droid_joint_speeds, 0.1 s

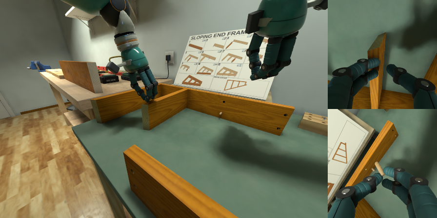R joints 127 68 -109 119 -97 79 78, 488 -239 203, 34 -31 -89, -93 -2 -35, 0, tips 0 -8 145, 12 10 147, -12 6 146. L joints 110 48 -98 85 -71 57 105, 556 59 117, 9 -25 -96, 64 76 -13, 12, tips 0 16 145, 12 -12 146, -12 -14 147. Torso joints 456. Base. Head 0 25. Camera 197 0 234, 91 0 -42, 0 -100 0

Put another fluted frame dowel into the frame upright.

[-0.13, -0.66, -0.14, -0.31, -0.32, 0.20, -0.07, 1.00, 0.000, 0.000, 0.000, 0.000, 0.000, 0.000, 0.000, 0.000, 0.000, 0.01, 0.01, 0.00, 0.01, 0.00, 0.00, 0.00, 0.88, 0.000, 0.000, 0.000, 0.000, -0.010, 0.003, 0.000, 0.000, 0.000, 0.000, 0.000, 0.000, 0.00, 0.00, 0.00]
